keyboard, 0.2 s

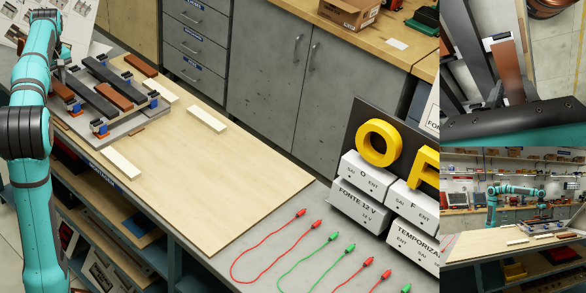R -463 1156 1579, 0 100 0, -71 0 -70, 37. Camera 2119, 3 66 75, 100 -5 0

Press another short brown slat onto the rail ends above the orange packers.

> f11 s1 x10
